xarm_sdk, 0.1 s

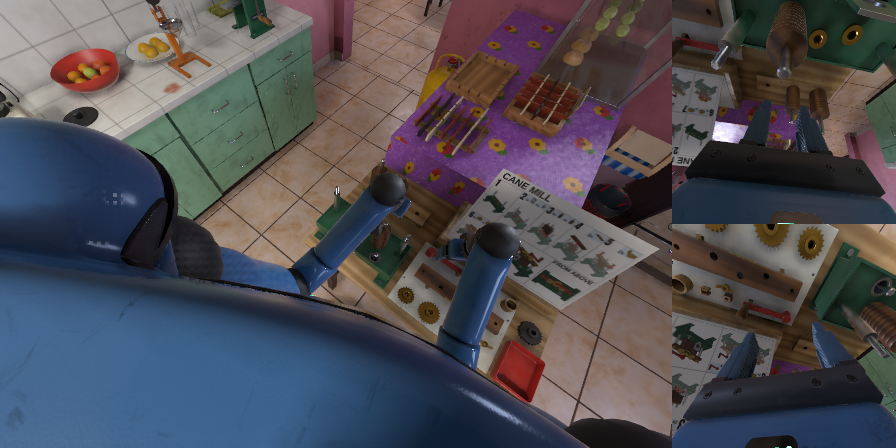R 445 -189 1013, 19 1 -98, -26 96 -4, 76. L 510 27 1052, 43 -11 -90, 26 97 1, 37. Base. Camera 87 26 1697, 41 19 -89, 41 -91 0
right.set_servo_cartesian([445.2, -189.0, 1013.1, -177.8, 10.8, -164.5])
right.set_gripper_position(687)
left.set_servo_cartesian([509.9, 26.8, 1052.0, 179.7, 26.2, 164.8])
left.set_gripper_position(333)
base.move(0.0, 0.0, 0.0)

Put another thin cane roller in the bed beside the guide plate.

right.set_servo_cartesian([446.1, -188.9, 1012.9, -177.7, 10.8, -164.4])
left.set_servo_cartesian([558.9, 25.7, 1044.7, 179.7, 26.2, 164.8])
left.set_gripper_position(341)
base.move(0.1, -0.2, 0.0)
